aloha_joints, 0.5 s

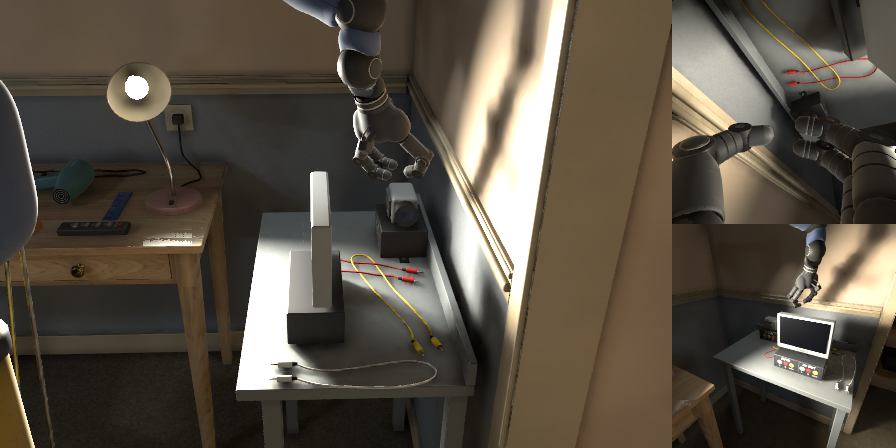R joints 90 80 105 104 72 -31 81, -302 -916 267, -8 -44 -89, 99 9 -13, 24, tips 0 -24 159, 15 22 160, -15 22 160. Torso joints 879. Base. Camera -954 124 787, 55 -70 -46, -79 -62 0
[1.576, 1.390, 1.836, 1.821, 1.249, -0.533, 1.411, 0.16, 0.000, -0.024, 0.159, 0.015, 0.022, 0.160, -0.015, 0.022, 0.160, 0.879, 0.000, 0.000, 0.000]

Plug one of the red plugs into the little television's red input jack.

[1.616, 1.394, 1.879, 1.803, 1.109, -0.555, 1.664, 0.16, 0.000, -0.024, 0.159, 0.015, 0.022, 0.160, -0.015, 0.022, 0.160, 0.879, 0.000, 0.000, 0.000]
